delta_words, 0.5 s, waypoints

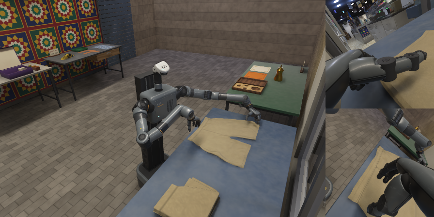R 184 938 1340, 1 100 0, 58 -1 82, 63, tips 17 7 124, 27 86 125, 6 86 124, -16 86 121. L 767 1063 1552, -2 93 -36, -64 27 72, 25, tips 108 -20 79, 26 -78 125, 6 -44 75, -13 -40 67. Base. Camera 1071, -2 49 87, 100 5 0

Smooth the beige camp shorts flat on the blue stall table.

R right 0 close 1t500500500i500500500m500500500r500500499 L right 12 down 2 away 15 close 1t500500500i500500500m500501500r500500500 B500500500
